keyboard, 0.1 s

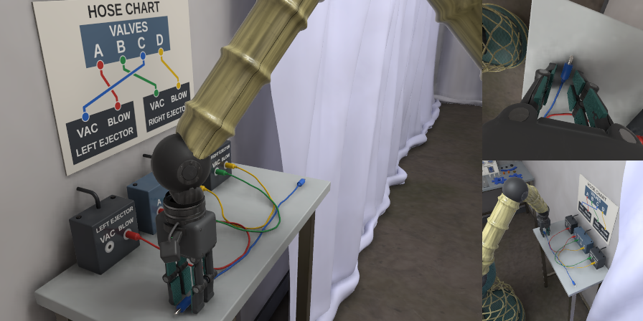R -93 465 561, 0 100 -1, -88 0 48, 32. Camera 1384, -1 38 92, 100 2 0

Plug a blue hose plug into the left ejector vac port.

> x32
